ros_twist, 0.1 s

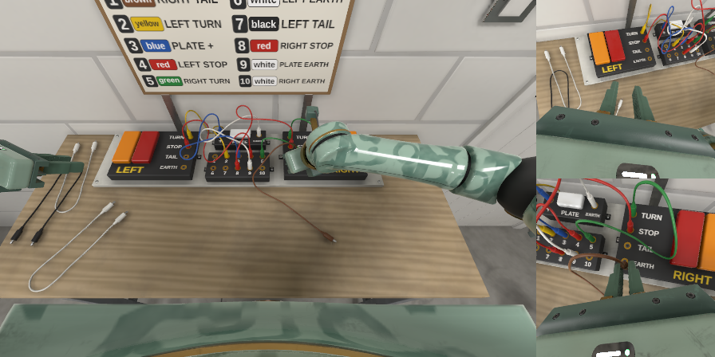R 487 -78 103, 52 16 -84, 37 -93 5, 11. L 390 396 216, 56 -25 -79, -42 -91 0, 26. Base. Head 0 57. Camera 107 0 604, 54 0 -84, 0 -100 0

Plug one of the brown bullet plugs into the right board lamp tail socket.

right_twist: {linear: {x: 0.105, y: 0.017, z: -0.065}, angular: {x: 0.00, y: 0.00, z: 0.00}}
right_gripper: {position: 0.000}
left_twist: {linear: {x: 0.000, y: 0.000, z: 0.000}, angular: {x: 0.00, y: 0.00, z: 0.00}}
left_gripper: {position: 0.026}
cmd_vel: {linear: {x: 0.000, y: 0.000}, angular: {z: 0.00}}
head: {pan: 0.00, tilt: 0.00}
